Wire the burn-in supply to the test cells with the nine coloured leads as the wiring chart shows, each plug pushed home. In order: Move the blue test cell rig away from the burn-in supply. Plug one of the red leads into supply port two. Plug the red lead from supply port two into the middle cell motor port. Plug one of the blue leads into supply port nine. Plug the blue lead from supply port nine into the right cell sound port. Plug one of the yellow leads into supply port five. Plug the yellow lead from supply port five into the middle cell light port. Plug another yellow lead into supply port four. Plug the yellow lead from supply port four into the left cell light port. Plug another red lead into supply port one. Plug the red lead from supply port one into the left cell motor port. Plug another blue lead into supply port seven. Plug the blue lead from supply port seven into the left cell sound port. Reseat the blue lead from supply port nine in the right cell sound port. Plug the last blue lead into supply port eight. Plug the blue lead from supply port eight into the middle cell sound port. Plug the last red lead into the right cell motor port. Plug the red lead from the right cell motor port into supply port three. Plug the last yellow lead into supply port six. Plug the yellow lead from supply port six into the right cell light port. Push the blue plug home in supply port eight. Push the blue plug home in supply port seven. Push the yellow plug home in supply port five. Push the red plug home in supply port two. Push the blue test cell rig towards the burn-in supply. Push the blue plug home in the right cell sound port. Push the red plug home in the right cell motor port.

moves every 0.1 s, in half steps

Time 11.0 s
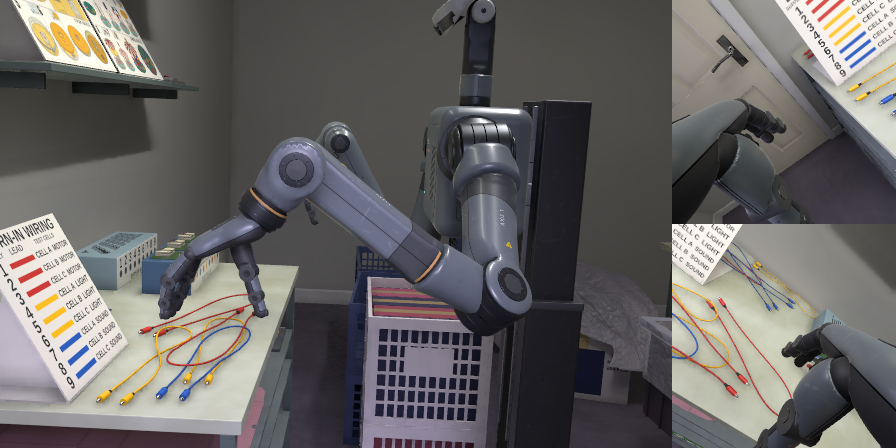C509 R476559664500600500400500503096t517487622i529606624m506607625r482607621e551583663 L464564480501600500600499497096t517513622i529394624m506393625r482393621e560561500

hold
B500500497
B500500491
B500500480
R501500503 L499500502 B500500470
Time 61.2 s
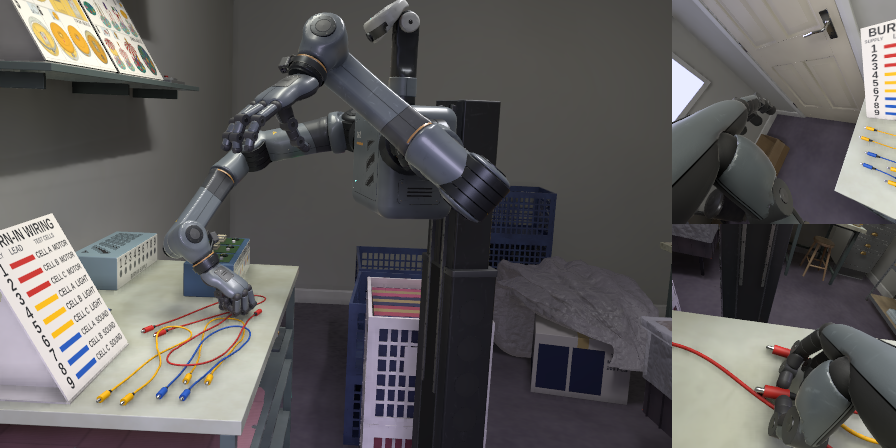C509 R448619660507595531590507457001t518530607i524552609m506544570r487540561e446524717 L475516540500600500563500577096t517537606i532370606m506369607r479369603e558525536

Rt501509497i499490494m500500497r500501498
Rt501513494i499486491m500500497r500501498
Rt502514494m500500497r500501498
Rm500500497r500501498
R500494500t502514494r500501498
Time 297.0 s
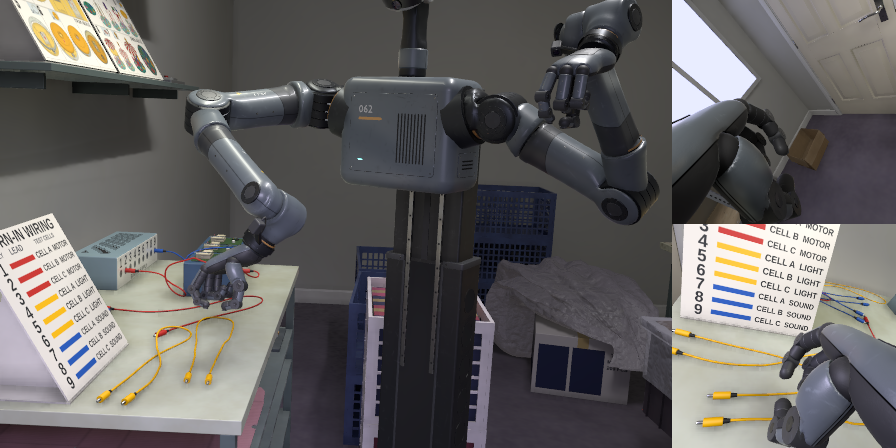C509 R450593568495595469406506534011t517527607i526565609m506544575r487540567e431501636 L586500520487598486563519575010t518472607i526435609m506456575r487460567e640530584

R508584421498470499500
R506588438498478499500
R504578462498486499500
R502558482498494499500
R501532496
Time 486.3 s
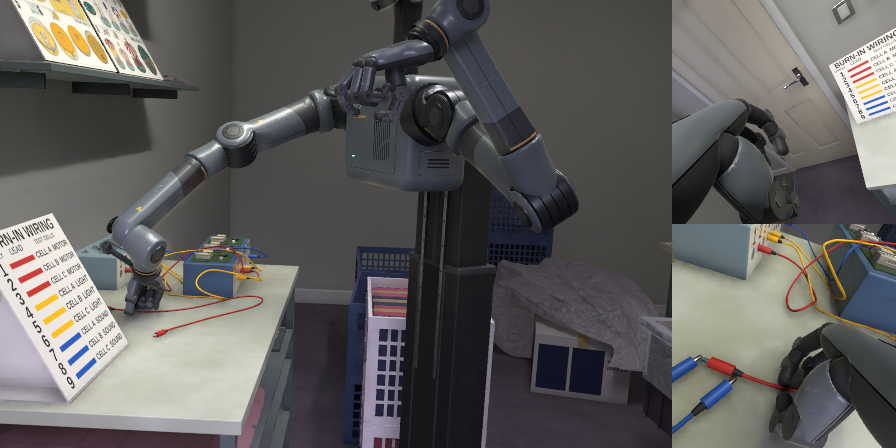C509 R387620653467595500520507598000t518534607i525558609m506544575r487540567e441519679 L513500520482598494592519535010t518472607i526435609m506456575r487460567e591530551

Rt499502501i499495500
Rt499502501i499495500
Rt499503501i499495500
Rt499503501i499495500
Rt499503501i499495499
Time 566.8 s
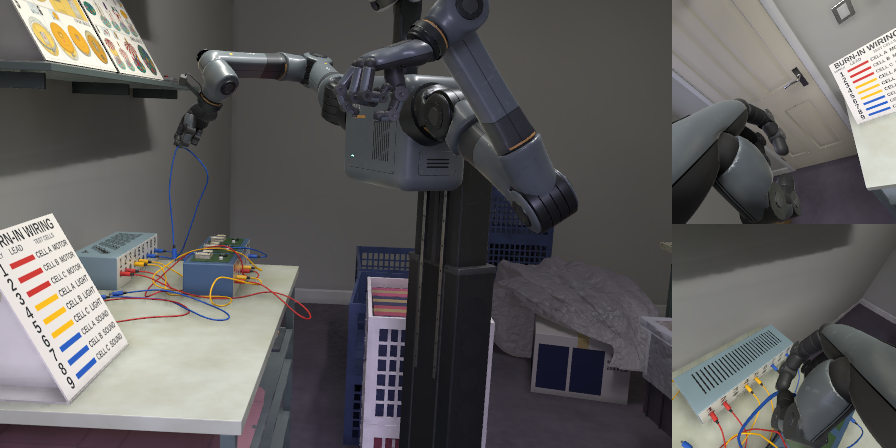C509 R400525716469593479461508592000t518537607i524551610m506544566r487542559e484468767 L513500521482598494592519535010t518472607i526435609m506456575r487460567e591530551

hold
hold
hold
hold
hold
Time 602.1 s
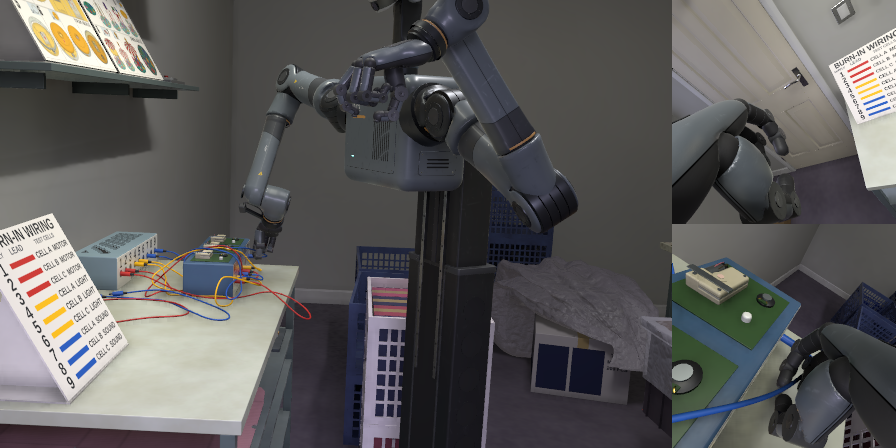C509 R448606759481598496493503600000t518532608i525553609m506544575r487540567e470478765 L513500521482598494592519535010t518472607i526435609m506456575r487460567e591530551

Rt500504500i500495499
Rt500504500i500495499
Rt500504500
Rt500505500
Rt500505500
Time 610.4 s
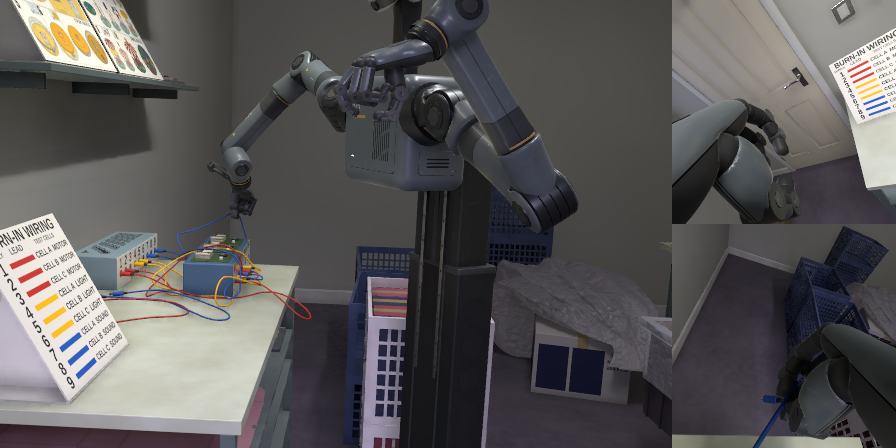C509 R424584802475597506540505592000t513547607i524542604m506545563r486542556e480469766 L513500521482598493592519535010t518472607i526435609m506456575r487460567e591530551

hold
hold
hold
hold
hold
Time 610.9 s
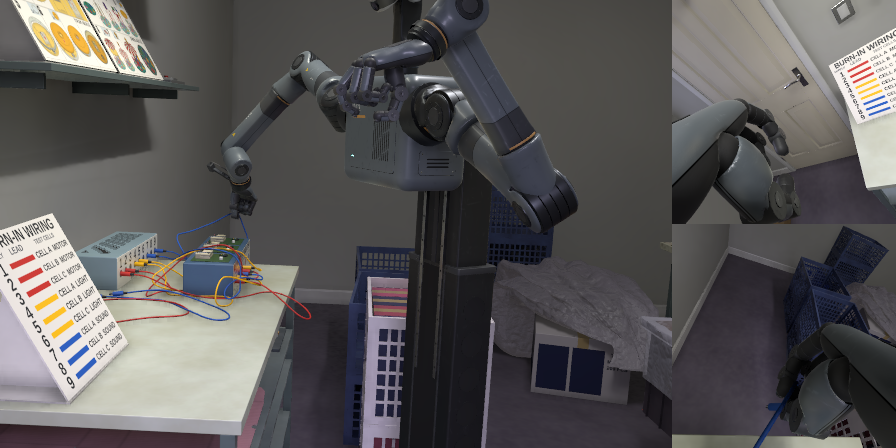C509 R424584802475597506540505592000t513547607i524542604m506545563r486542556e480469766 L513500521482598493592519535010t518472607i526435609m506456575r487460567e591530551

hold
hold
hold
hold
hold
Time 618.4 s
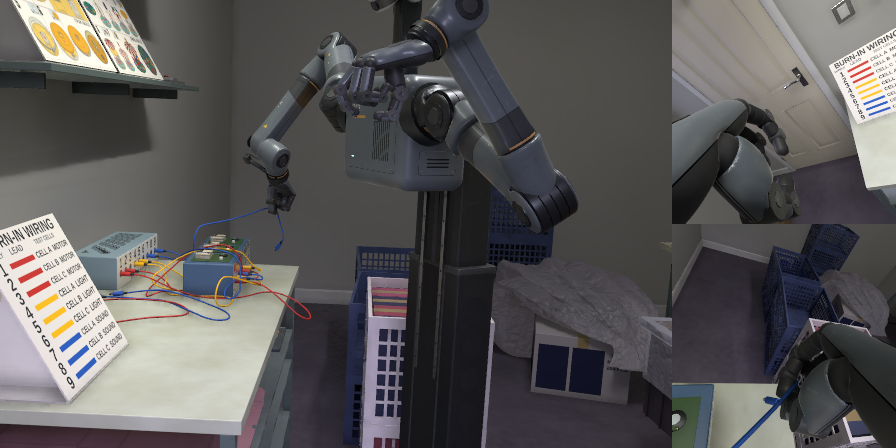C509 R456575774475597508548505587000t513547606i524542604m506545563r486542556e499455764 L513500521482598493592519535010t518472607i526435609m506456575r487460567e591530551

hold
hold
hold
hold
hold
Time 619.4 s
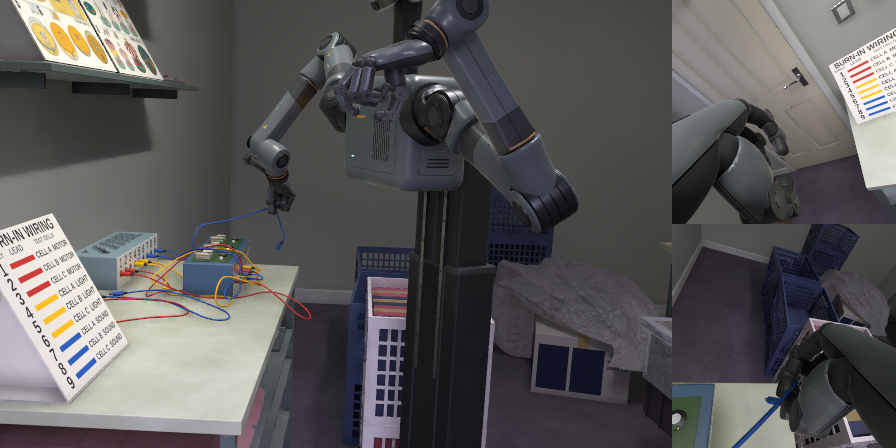C509 R456576774475597508548505587000t513547606i524542604m506545563r486542556e498456764 L513500520482598494592519535010t518472607i526435609m506456575r487460567e591530551

R483542493
R483542493
R485542494500502500500
R487540491
R493540485500502500500
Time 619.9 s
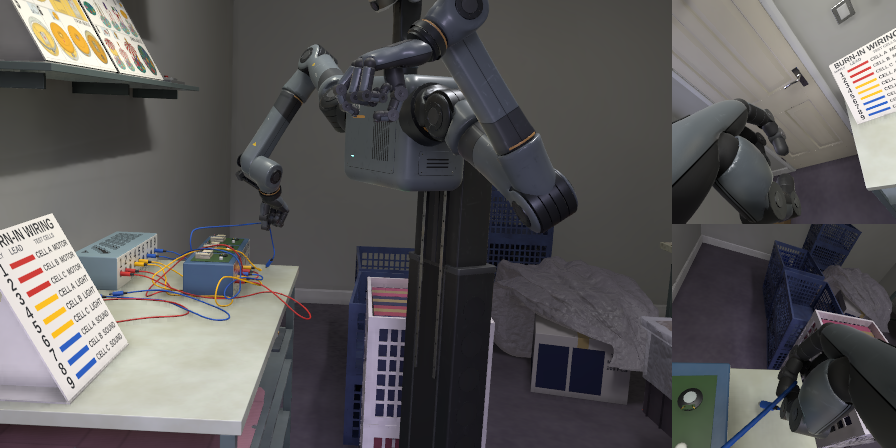C509 R451588772475597508549505587000t513547606i524542604m506545563r486542556e485465766 L513500521482598494592519535010t518472607i526435609m506456575r487460567e591530551

R497540483500504500500
R501540481502506501500
R506538477501506503500
R510536475501504503500
R512534475501504503500
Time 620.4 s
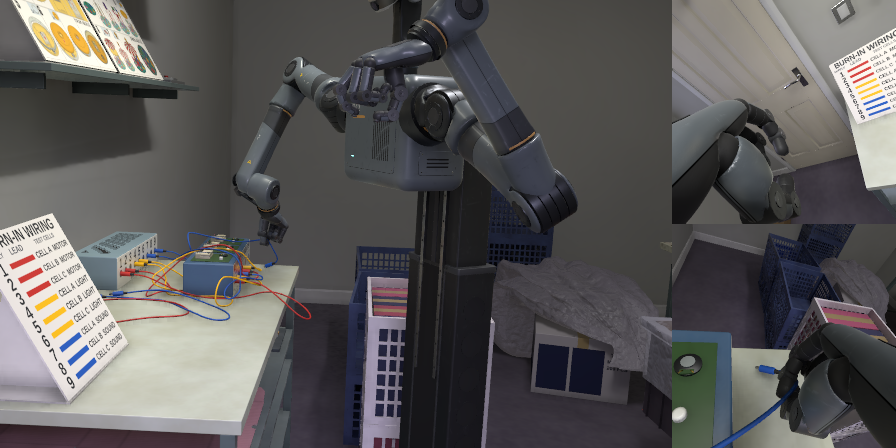C509 R452599767475596510553505585000t513548606i524542604m506545563r486542556e474474766 L513500521482598494592519535010t518472607i526435609m506456575r487460567e591530551

R514534473501506503500
R514534473
R514532473500504500500
R513528477500506500500i500498499
R507516486t504498500i501506502m500500503r500500502
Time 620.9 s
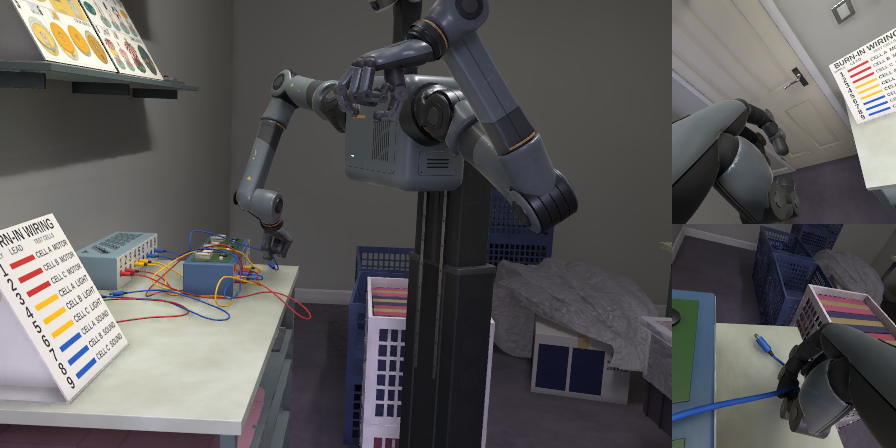C509 R456607760474596512557506582000t513548606i524542604m506545563r486542556e467483763 L513500521482598494592519535010t518472607i526435609m506456575r487460567e591530551

R503506495t501483501i502520505m500500506r500498506
Rt503473501i503530505m500499510r500499507
Rt502472503i502526505r500500507
Rt503481502i502519502m500500505r500499506
Rt502492500m500500503
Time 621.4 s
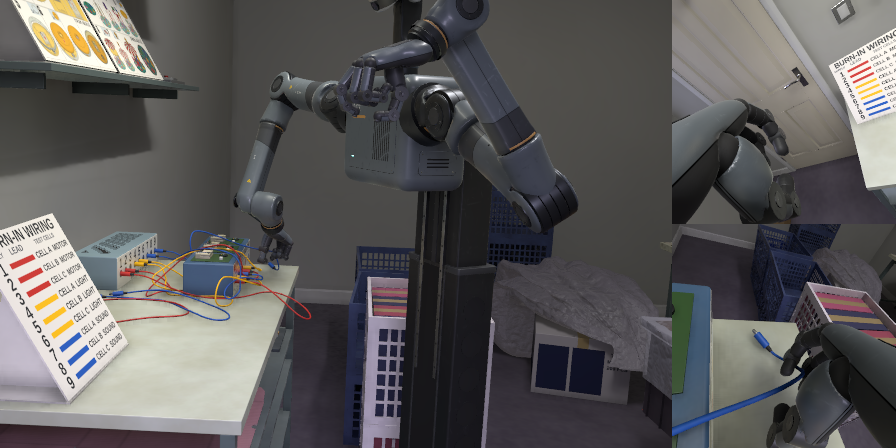C509 R456608759474596512557506582020t516521608i526571609m506544573r487541565e466484763 L513500521482598493592519535010t518472607i526435609m506456575r487460567e591530551

Rr500499502
hold
Rt500499500
R500496500
R500478500
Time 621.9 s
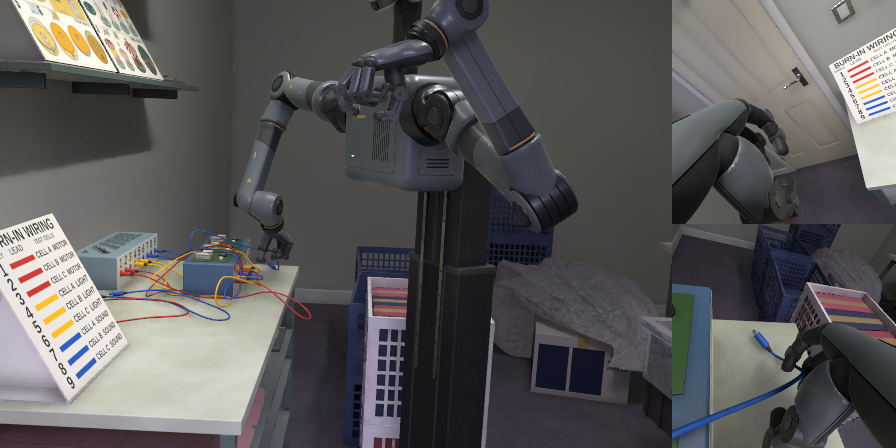C509 R456606759474596511557506582025t517518608i527575609m506544575r487540567e467482764 L513500521482598493592519535010t518472607i526435609m506456575r487460567e591530551

R502460501t500503500i500497500
R507452505501504503500t500505500i500495500
R512452508501508503500
R519464518501516503500i500495500
R528478526502524504500t500502500i500495500
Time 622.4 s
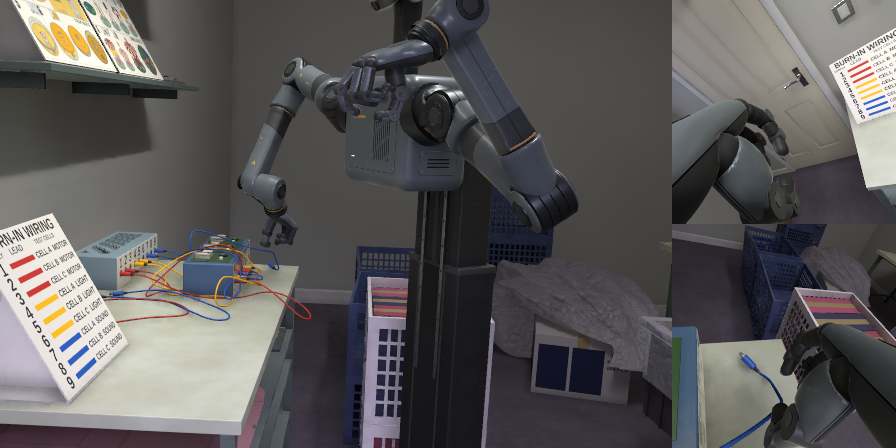C509 R460596762473595514564507576017t517523608i526569609m506544575r487540567e475473766 L513500520482598494592519535010t518472607i526435609m506456575r487460567e591530551

R527488524502524504500i500495500
R520494516502516501500t500502500
R510498510500508500500t500503500
Rt500504500
Rt500501499i500498499m500500499r500500499
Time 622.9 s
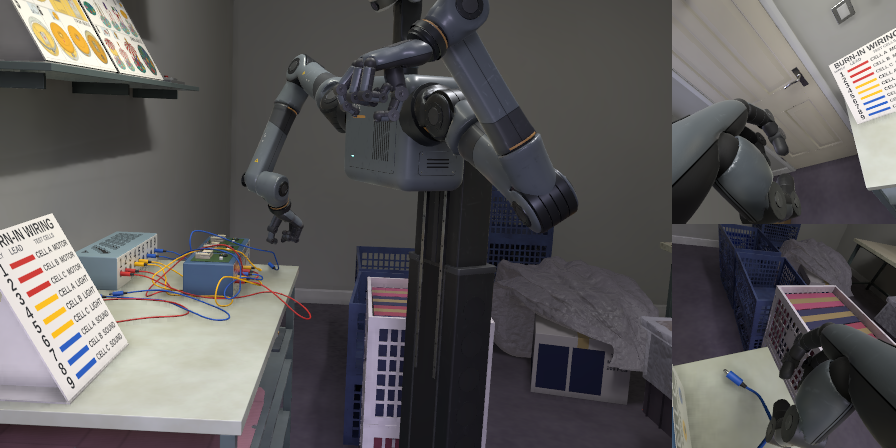C509 R463595765474595518572507569011t517527608i526565609m506544575r487540567e477471766 L513500520482598494592519535010t518472607i526435609m506456575r487460567e591530551

Rt500501500i500501500m500500499r500500499
R499502502500502500500t500500499i500498499
R498506506502512501500t500501500i500501500m500500501r500500501
R498512513502522501500m500500501r500500501
R497524522500534500500i500501501
R492534529500542500500
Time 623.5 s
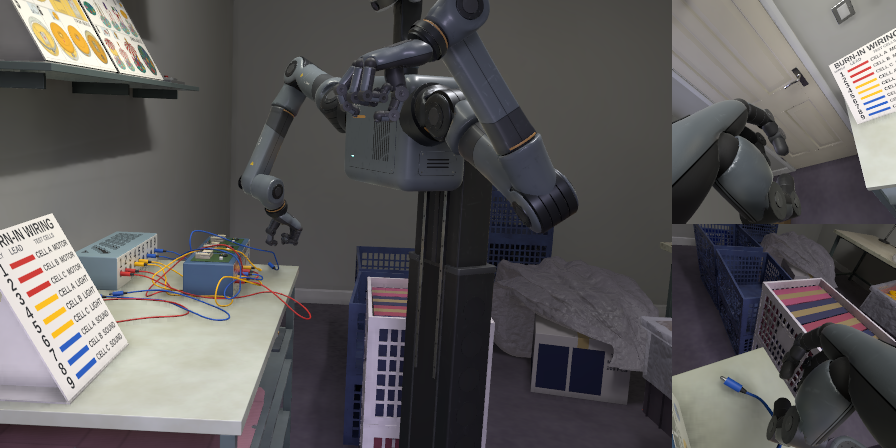C509 R463598768477595523582507556010t518528607i526565609m506544575r487540567e475474766 L513500520482598494592519535010t518472607i526435609m506456575r487460567e591530551

R487548533500542500500
R486560534500538500500
R487558530499526502500e463542487
R490544522499512502500e470532487
R492522509500504500500e486520495
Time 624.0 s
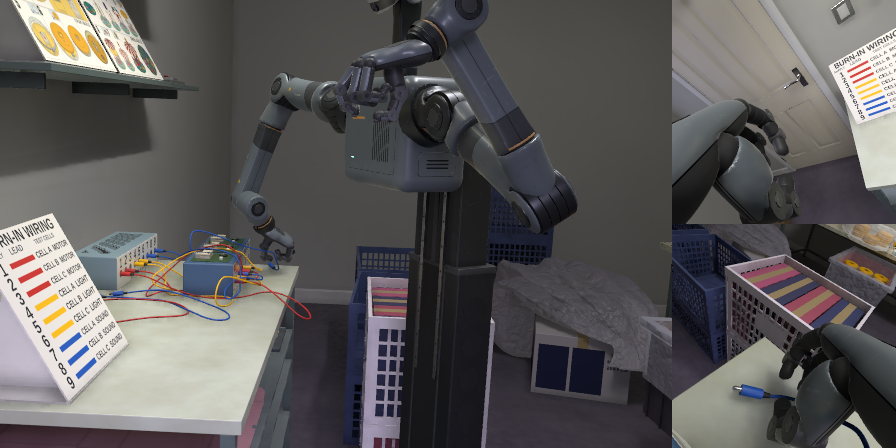C509 R460612777484594529595507530010t518528607i526565609m506544575r487540567e466485763 L513500521482598493592519535010t518472607i526435609m506456575r487460567e591531550

Re499508502
R502500501
hold
R499500502
R494510513499496502500
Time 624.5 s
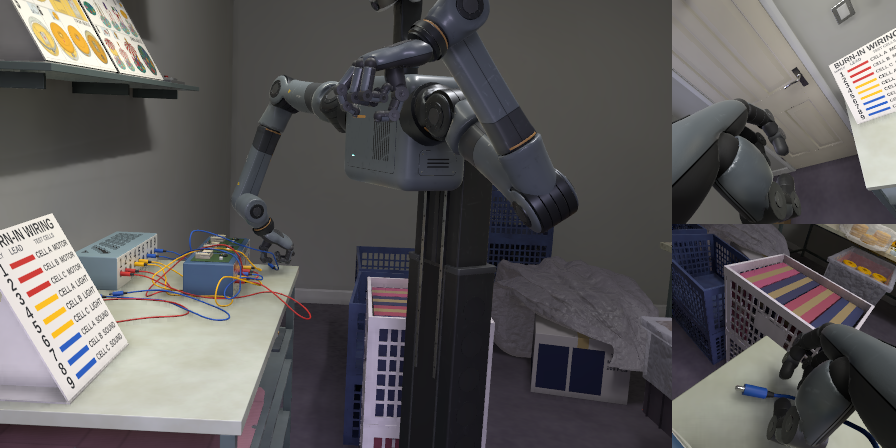C509 R460613777484594529595506530010t518528607i526565609m506544575r487540567e466486763 L513500521482598494592519535010t518472607i526435609m506456575r487460567e591530551

R490520525499492502500
R493524524500492500500
R495522518500494500500
R496520509
R499516502500498500500
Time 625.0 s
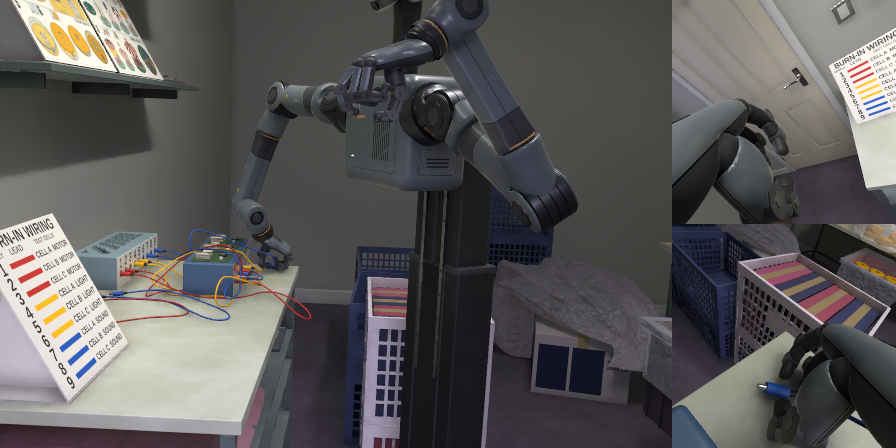C509 R457619782482595528593507535010t518528607i526565609m506544575r487540567e464490762 L513500521482598493592519535010t518472607i526435609m506456575r487460567e591530551

R501510498
hold
Rt499504501i499496501
hold
R498508499
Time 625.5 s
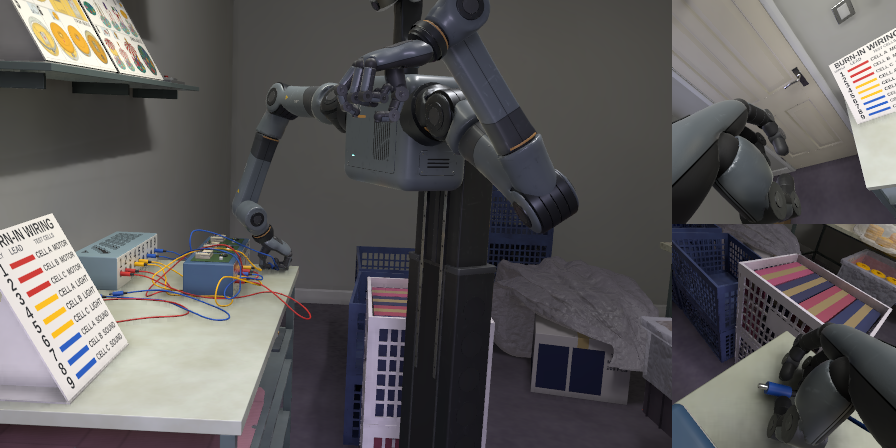C509 R458619783483594528593507536007t518530607i525562608m506544575r487540567e463491762 L513500520482598494592519535010t518472607i526435609m506456575r487460567e591530551

Rt499502501i499496501
Ri499496500
Rt499499500i499495500
Rt499496500i499495500
Rt499499500i500499500
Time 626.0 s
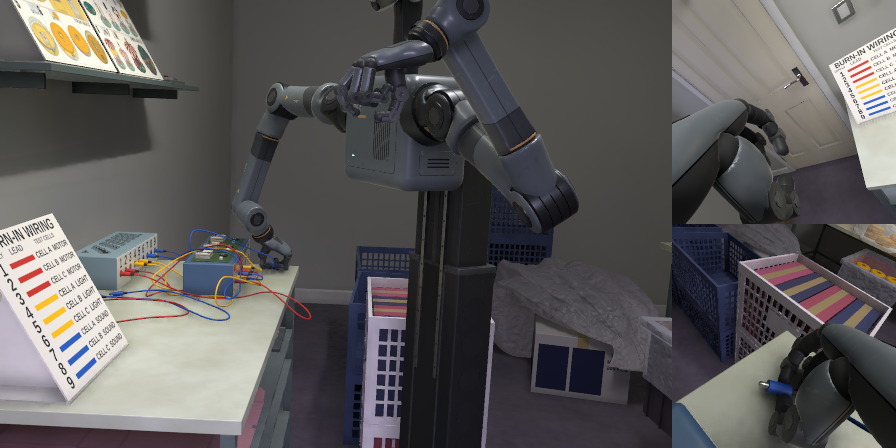C509 R458619783483594528593507536003t518531606i525556608m506544575r487540567e463491762 L513500520482598494592519535010t518472607i526435609m506456575r487460567e591530551

Rt500503500i500498499m500500497r500500498
Rr500500497
Rm500500497
Rt500503500m500500497r500500497
R498506499m500500497r500500497
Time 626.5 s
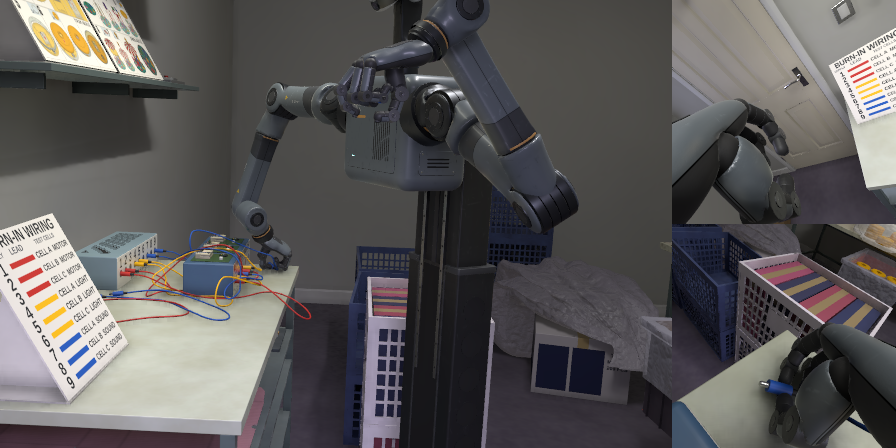C509 R458619782482594528593507536002t518532606i525556607m506544571r487540563e463491762 L513500520482598494592519535010t518472607i526435609m506456575r487460567e591530551

hold
Rm500500497r500500497
Rm500500498r500500499
Rt499500501i500502501m500500502r500500502
Rt499498501i500506501m500500506r500500505
Rt499497502i500507502r500500506
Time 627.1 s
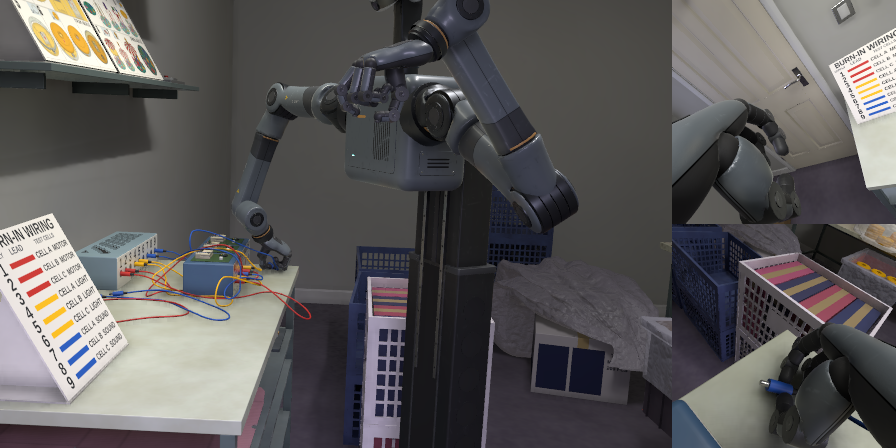C509 R457619782482594528593507536002t518532606i525558607m506544572r487540564e463491762 L513500520482598494592519535010t518472607i526435609m506456575r487460567e591530551

R500506500i501507502m500500504
Rt499496502i501506502
R501506498t499496502i501506502
R503506495t499496503
Rt499502502i500498502
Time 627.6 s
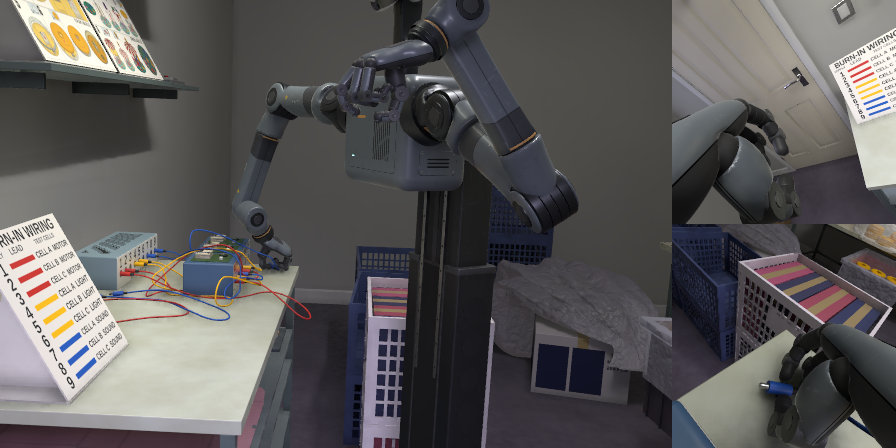C509 R458619782482594528593507536007t519531607i525563608m506544575r487540567e463491762 L513500520482598494592519535010t518472607i526435609m506456575r487460567e591530551

R501508496t499503501
R501508496t499504501i500496501
Ri500495500
Ri500495500
Rt499498500i500499500
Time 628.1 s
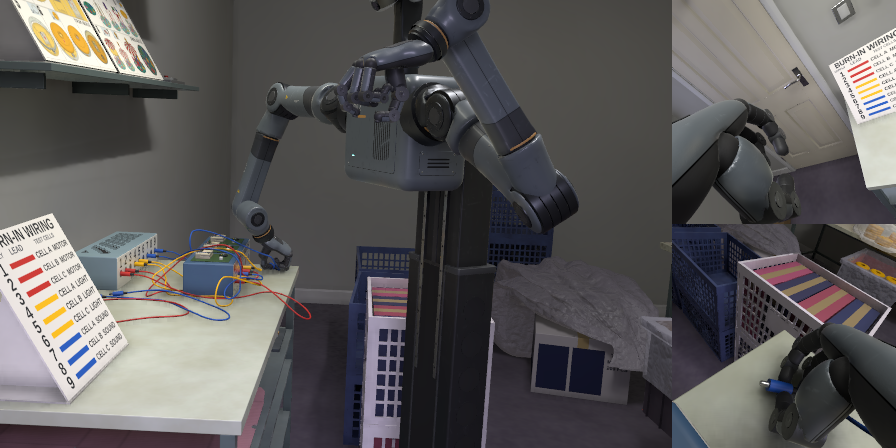C509 R458619782482594528593507536000t518534607i525558609m506544575r487540567e463491762 L513500520482598494592519535010t518472607i526435609m506456575r487460567e591530551

Rt499501499i500497498m500500498r500500498
Rt500502499i500497498m500500497r500500497
hold
Ri500497500m500500497r500500497
Rt499502500m500500497r500500497
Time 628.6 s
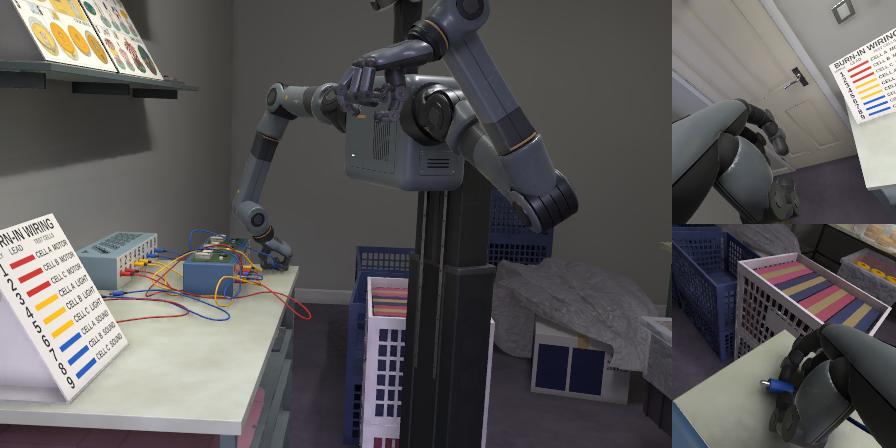C509 R458619782482594528593507536000t518534606i525557607m506544571r487540563e463491762 L513500520482598494592519535010t518472607i526435609m506456575r487460567e591530551

hold
Rm500500497r500500497
hold
Rt500506499i500495498m500500497r500501498
Rt501510497i499491496
Rt501512496i499489495m500501498r500501498
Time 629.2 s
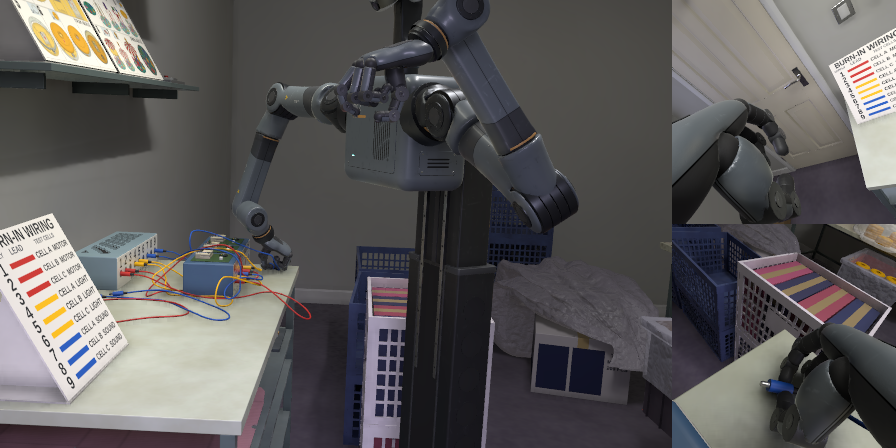C509 R458619782482594528593507536000t518535606i525557608m506544566r487541559e463491762 L513500520482598494592519535010t518472607i526435609m506456575r487460567e591530551

Rm500501498r500501498
R498502499m500501498
R498492499r500501498
R500474500
R501454503m500500499r500501499
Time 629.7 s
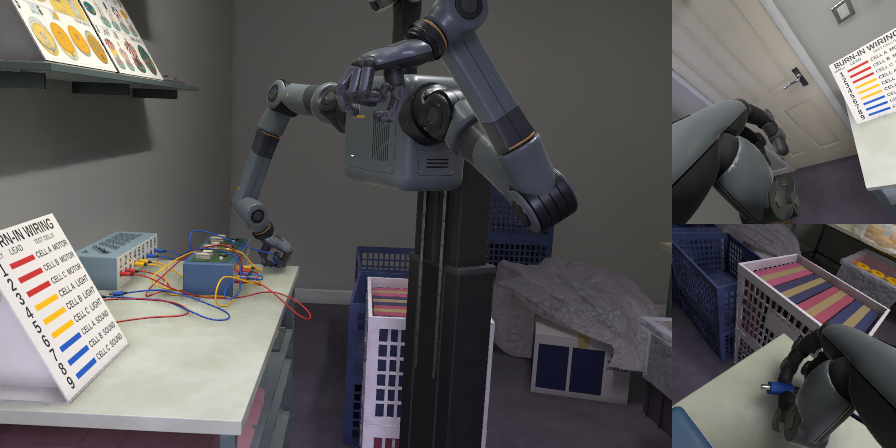C509 R458615782482595527593507536000t516535606i525556608m506545564r486542557e465488763 L513500521482598493592519535010t518472607i526435609m506456575r487460567e591530551

R496434509500496500500t502506498i500493497
R487412523500488500500t502505499i500494498
R482396534500484500500t502506498i499493497
R479386541498482499500t502508497i499492496
R470384547498480499500t502510495i499491494e584432504
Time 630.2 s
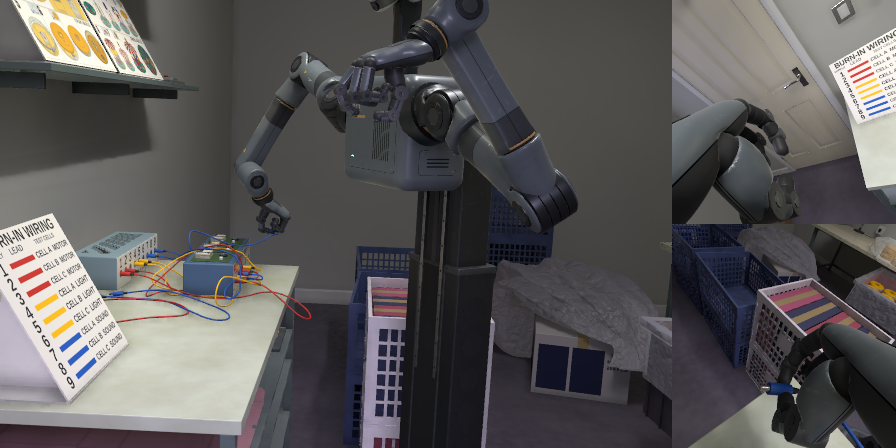C509 R453589789479595524587508548000t516535607i525556609m506545563r486543556e480469766 L513500521482598493592519535010t518472607i526435609m506456575r487460567e591530551

R459388552500480500500t502511495i499490494e579448501
R446400558502480501500t503512494i499489493
R433410566503478502500t504512494i499488493
R424422569503478502500t504513494
R420428571502480504500
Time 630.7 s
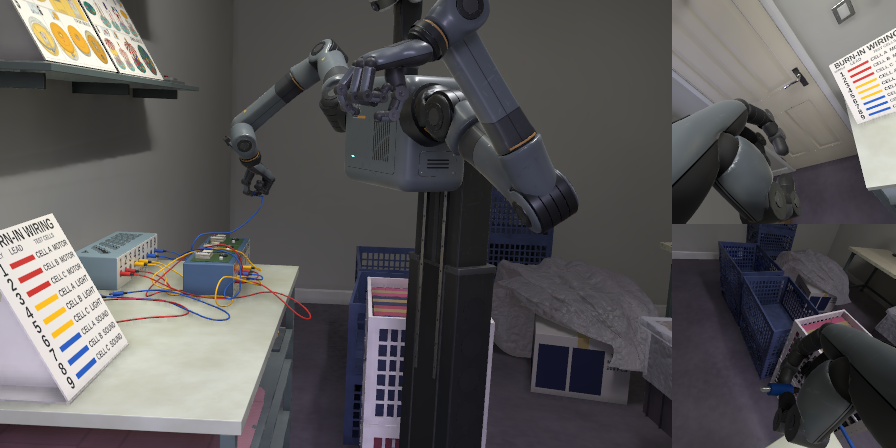C509 R436564806473594520576508565000t516536607i525556609m506545563r486543556e493460766 L513500520482598494592519535010t518472607i526435609m506456575r487460567e591530550

R416436573501480503500t503511495i499489494
R415446578503478502500t504512494i499488493
R438490569502476501500
R473560550500478500500
R504608529501484498500
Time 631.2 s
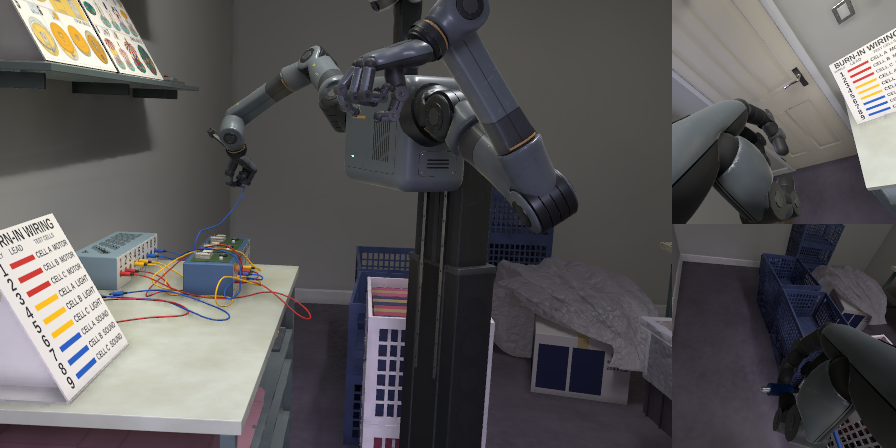C509 R420564823469594514562508578000t515536607i525556609m506545563r486543556e485465766 L513500520482598494592519535010t518472607i526435609m506456575r487460567e591530551

R525626512501488498500
R545622494499488497500
R565610479499486497500
R582592462501486498500
R595570446500486500500
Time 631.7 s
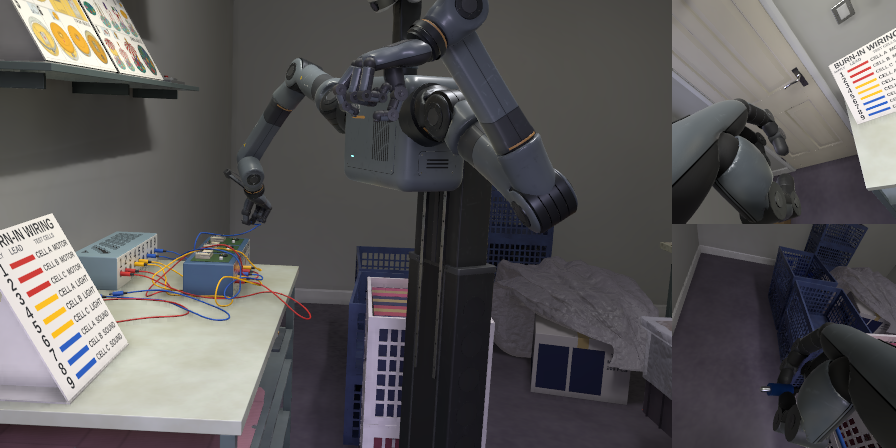C509 R436593818470595511552507585000t515536607i525556609m506545563r486543556e477473766 L513500521482598493592519535010t518472607i526435609m506456575r487460567e591530551

R596552435498484499500
R588542424498480499500
R567538420496478499500
R544532421493478500500
R527528422491476499500
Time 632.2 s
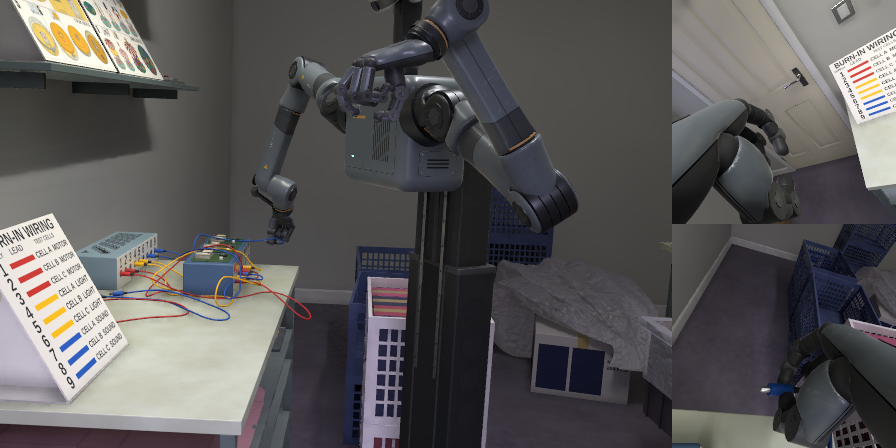C509 R455603797469595500534511593000t515536607i525556609m506545563r486543556e478471766 L513500521482598493592519535010t518472607i526435609m506456575r487460567e591530551

R515526421492474497500
R509524424492476497500
R506520434493480500500t504511495i499489494
R506514456496486499500t504508497i500493496
R504506481t503505498i499495497
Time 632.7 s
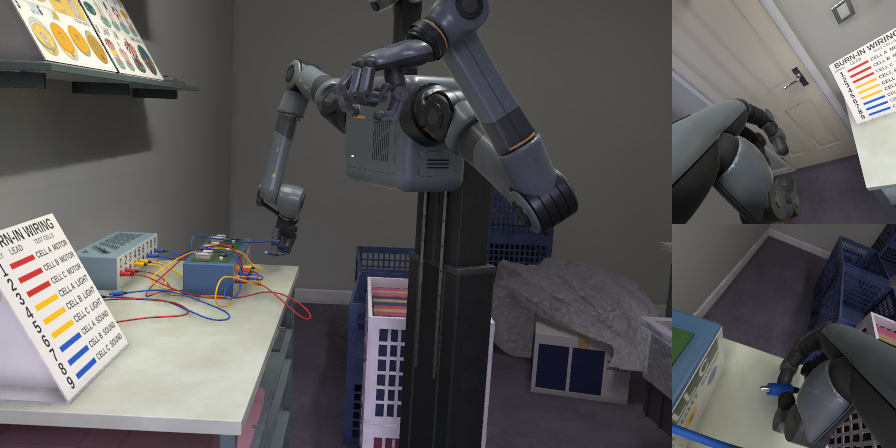C509 R458608780471595489517516597000t516535607i525556609m506545563r486543556e476474766 L513500520482598493592519535010t518472607i526435609m506456575r487460567e591530551

Rt502506498i499494497
hold
hold
R496502499499508497500
R489504498499516494500
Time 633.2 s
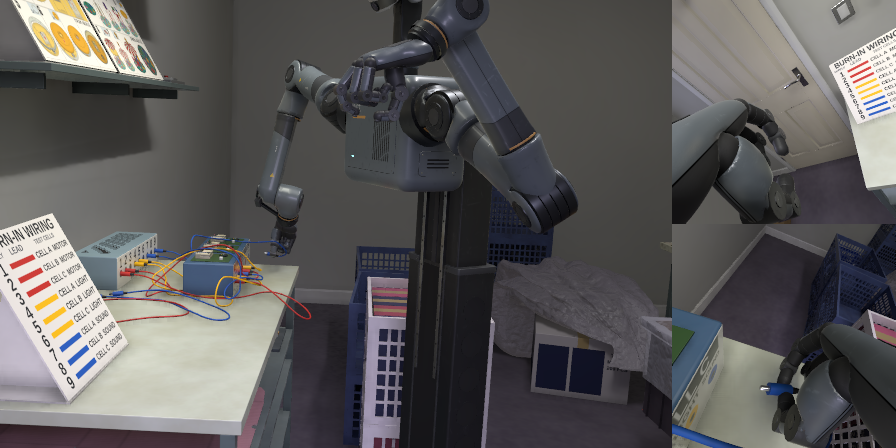C509 R457609780472595490521516596000t516535608i525556609m506545563r486543556e476474766 L513500521482598493592519535010t518472607i526435609m506456575r487460567e591530551

R484506499500522490500
R481508499499528487500
R482510498499530487500t502507497
R481508496499526487500t502509496i499492495
R478504497498518492500i499491495
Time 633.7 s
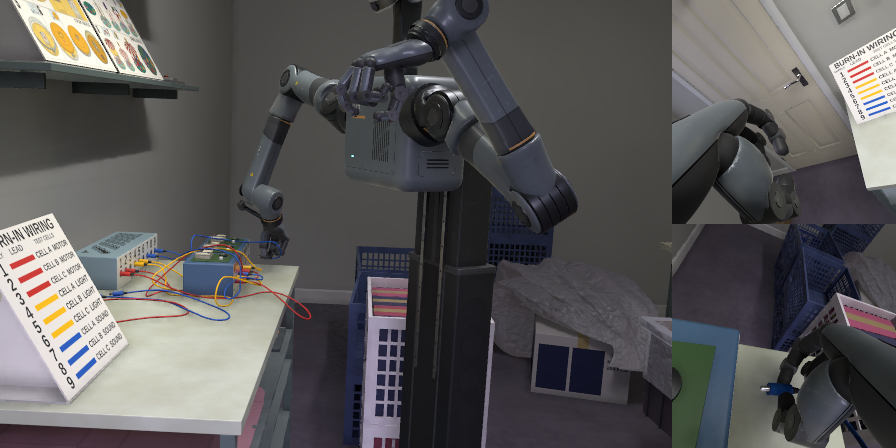C509 R452611779481598496545513588000t516535607i525556609m506545563r486543556e472478766 L513500521482598494592519535010t518472607i526435609m506456575r487460567e591530551

R478502497498510496500i499492495
R487500498t503507497i500493496
R496500499t503506498i500494497
hold
hold
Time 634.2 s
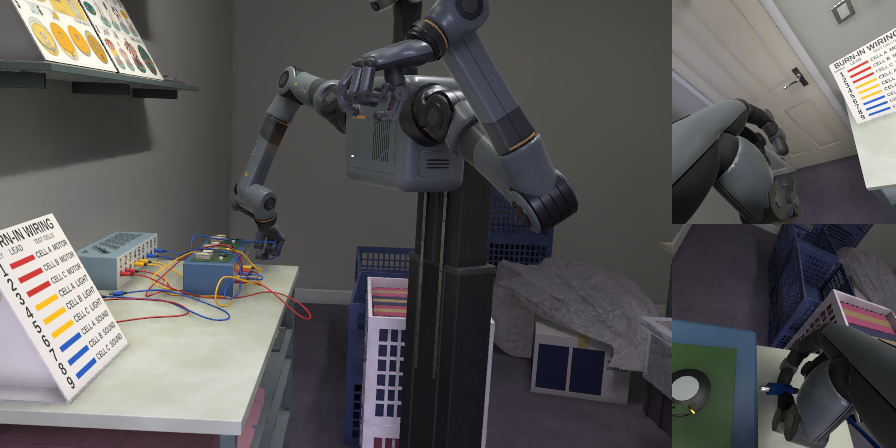C509 R450611779482598495548513587000t516535608i525556609m506545563r486543556e471479765 L513500521482598494592519535010t518472607i526435609m506456575r487460567e591530551

hold
hold
R502500501
R502498501
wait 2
R500500500
hold
R497500501501500498500
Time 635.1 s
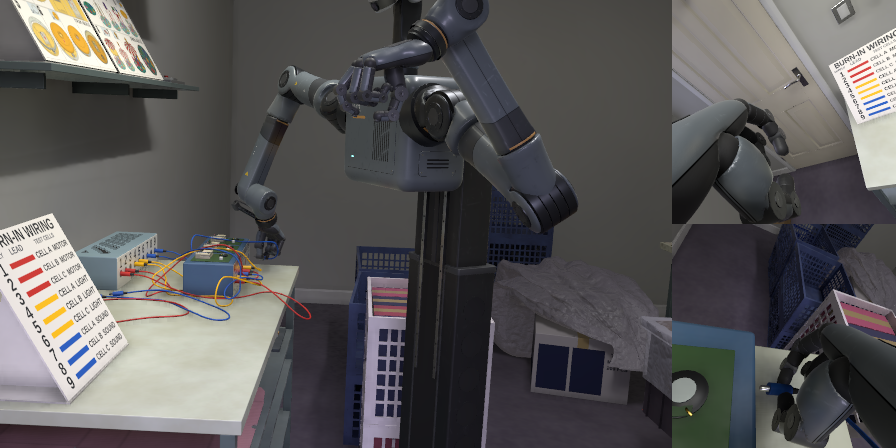C509 R450611779482598496548513587000t516535608i525556609m506545563r486543556e472479765 L513500521482598493592519535010t518472607i526435609m506456575r487460567e591530551

R490500500499500497500
R484500499498502496500
R483500500501502496500
R484500499
R482500498
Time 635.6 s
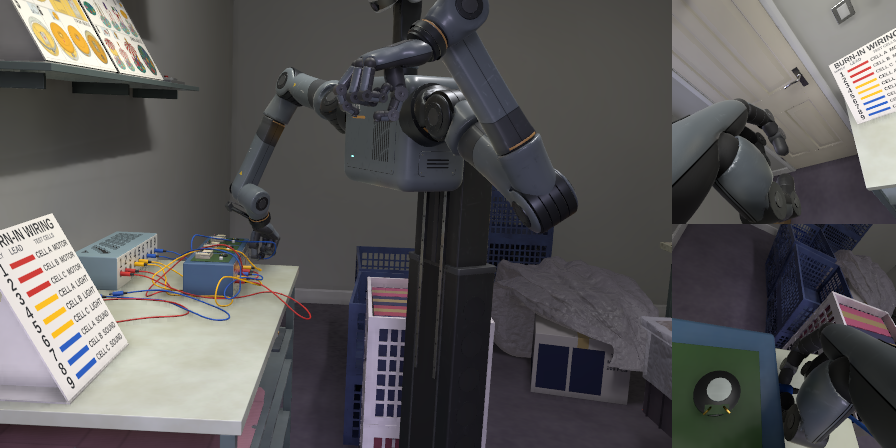C509 R446611779485599496549511587000t516535608i525556609m506545563r486543556e470480765 L513500521482598493592519535010t518472607i526435609m506456575r487460567e591530551

R487500498
Rt502507497i499493496
Rt502508496i499492495
R494500498t502510495i499491494
Rt503511495i499489494
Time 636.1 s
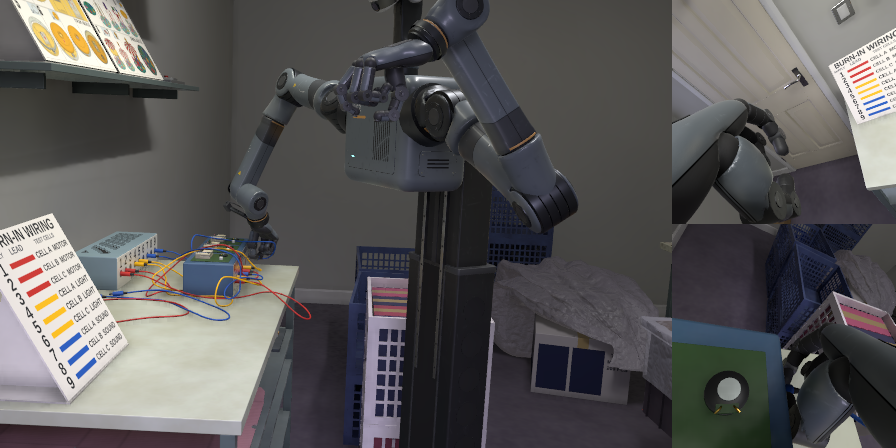C509 R445611779485599496549511586000t515536607i525556609m506545563r486543556e470481765 L513500521482598493592519535010t518472607i526435609m506456575r487460567e591530551

R492500497t505516492i499485490 L500500500
R489498495t506520489i499481487
R483498493i499480486
R477500494
R476500493
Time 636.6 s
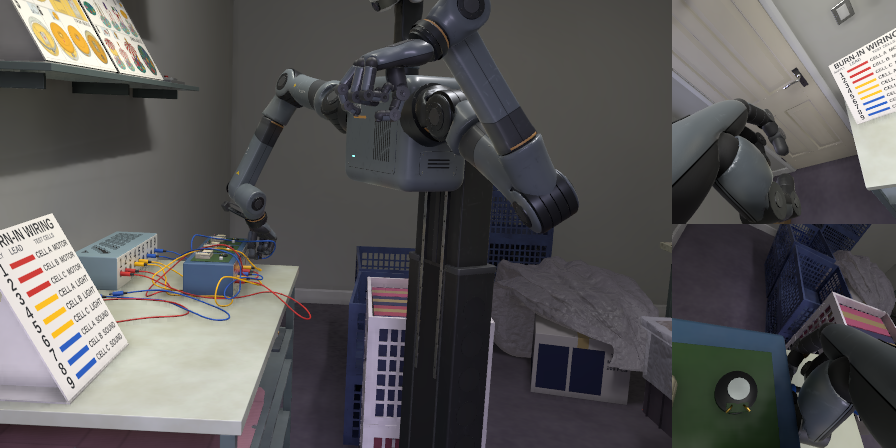C509 R444611779485599496549511586000t513539606i525556609m506545563r486543556e469481765 L513500521482598493592519535010t518472607i526435609m506456575r487460567e591531551

L497502498
R485500494
R491500496497498501500
R494502498t504509496i499489494
Rt500500499i500499500 L497500498
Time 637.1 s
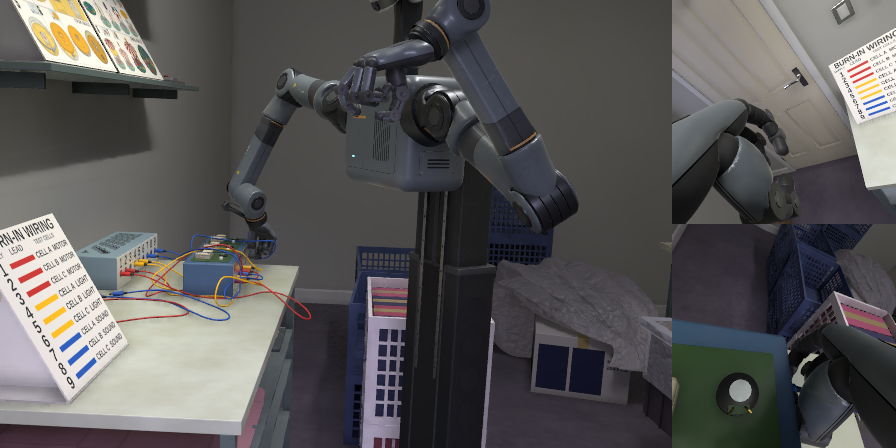C509 R444611779485599495549512586000t513539606i525557609m506545563r486543556e470481765 L513500521482598493592519535010t518472607i526435609m506456575r487460567e591531551

R492500497t500499500i500501500
Rt500498500i500501500
R497502498500500500500t501498500i500501499 L494500501
Rt501497500i500502499
R497500498t501496500
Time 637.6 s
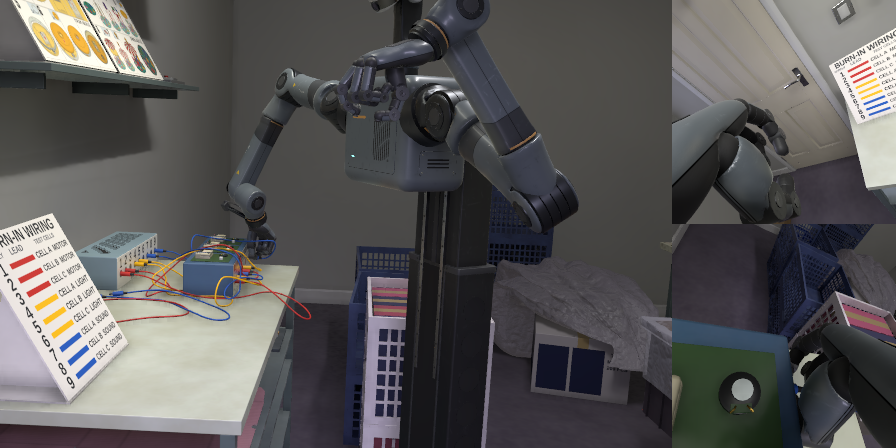C509 R443611779484599495549512587000t512537606i525560609m506545563r486543556e469481765 L513500521482598493592519535010t518472607i526435609m506456575r487460567e591530551

Rt501496501i500502500
Rt502496500i500501500
hold
R497492498t502497500
R498476496t502497501
R511470498t503491501i500504500m500499504r500499504
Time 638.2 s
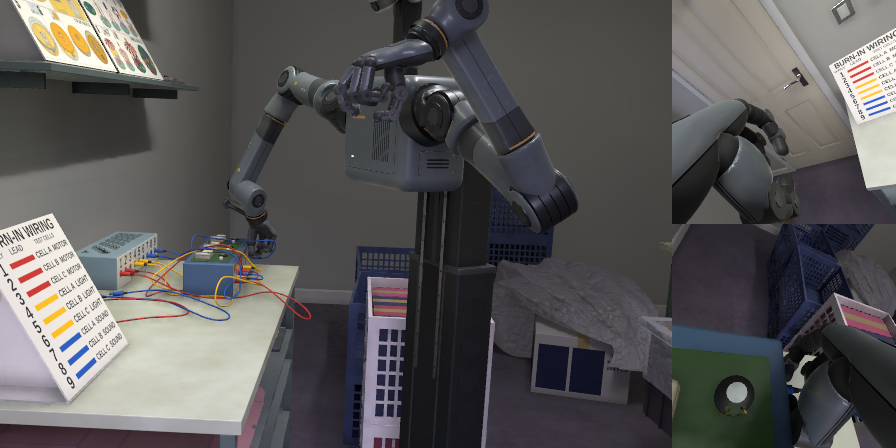C509 R444608779484599495548512587004t513533606i525561609m506545563r486543556e471479765 L513500521482598493592519535010t518472607i526435609m506456575r487460567e591530550

R532474500t505490502m500500506r500497506
R555480501t504494501m500500506r500498507
R568482503t502500501m500500506r500499506
R569484501m500500505r500500504
R558486501m500499505r500500503
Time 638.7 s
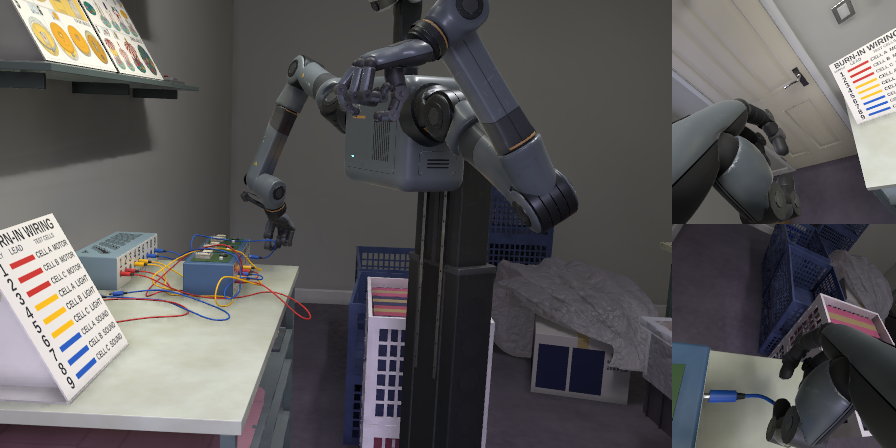C509 R459603779484599495549512587011t518527608i526565609m506544573r487541565e478471766 L513500521482598493592519535010t518472607i526435609m506456575r487460567e591530550

R536490500
R516496501
R503500499
hold
hold
hold
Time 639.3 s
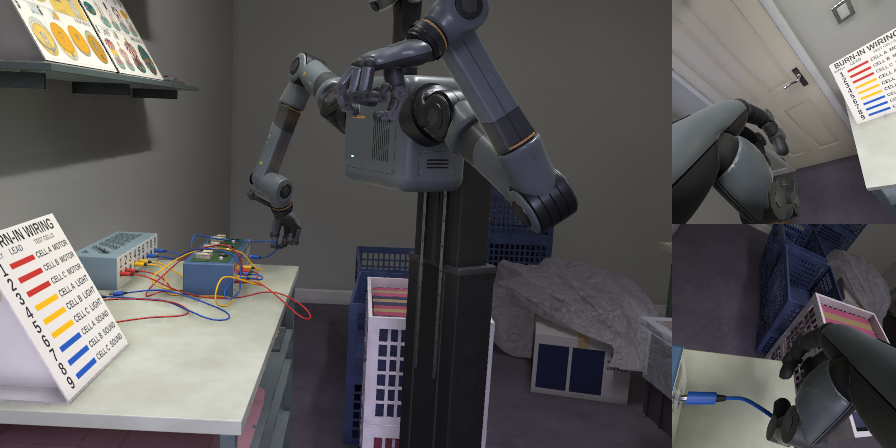C509 R463602779485599495549512586011t518527608i526565609m506543575r487541566e479469766 L513500521482598493592519535010t518472607i526435609m506456575r487460567e591530550

R487502501501492503500t500501500i500499500
R471504500502484508500t500502499i500498499m500500499
R460506499501480513500t500501500i500499500m500501500
R454508500501476513500t500501499i500498499
R453508502503474514500t500500501i500500501m500500501
